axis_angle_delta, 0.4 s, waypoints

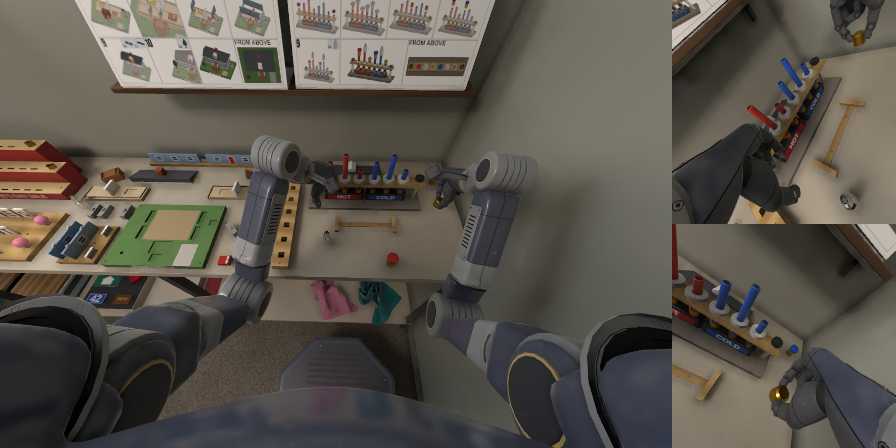R 511 -271 134, 0 0 -100, 99 -11 0, 9, tips 15 30 124, 16 63 125, 7 45 63, -10 42 57, -22 41 52. L 515 46 134, 0 0 -100, -85 53 0, 28, tips 15 -17 125, 15 -76 126, 6 -43 74, -10 -40 66, -22 -40 59. Base. Camera 105 2 609, 56 2 -83, 3 -100 0

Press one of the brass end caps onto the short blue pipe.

right position: 7.3 5.0 3.6; rotation: -0.02 -0.01 1.00 0.8; gripper: 0.0; thumb: 0.3 1.8 -0.5; index: 0.3 -1.6 -0.6; ring: 0.0 0.1 -0.1; little: 0.0 0.1 -0.1
left position: 0.0 0.0 0.0; gripper: 2.7; thumb: 0.0 0.0 0.0; index: 0.0 0.0 0.0; middle: 0.0 0.0 -0.1; ring: 0.0 0.0 0.0; little: 0.0 0.0 0.0
base: 0.0 0.0 0.0
